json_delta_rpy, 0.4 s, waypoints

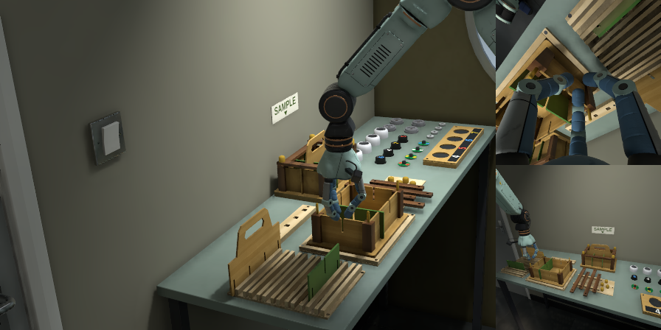R 436 77 123, 0 1 -100, 98 18 1, 15, tips 0 -16 146, 14 8 147, -14 8 147. Base. Camera 14 1422 772, 40 -85 -35, -91 -40 -8

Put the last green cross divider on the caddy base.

{"arm": {"position": {"x": 0.1, "y": 133.5, "z": -23.1}, "rotation": {"roll": -0.9, "pitch": 0.3, "yaw": -17.2}, "thumb": {"thumb_x": 0.0, "thumb_y": -0.1, "thumb_z": 0.0}, "index": {"index_x": 0.1, "index_y": 0.1, "index_z": 0.0}, "middle": {"middle_x": -0.1, "middle_y": 0.2, "middle_z": 0.0}}}
